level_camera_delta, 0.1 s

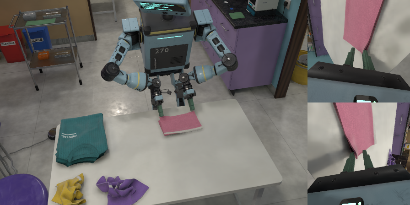R -11 1330 1418, 19 67 -72, 18 -74 -65, 25. L 194 1331 1473, 19 67 -71, -18 74 65, 24. Base. Camera 2172, -3 65 76, 100 5 0

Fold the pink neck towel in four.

R497494514504500501500 L496494514504500501500 B500500500
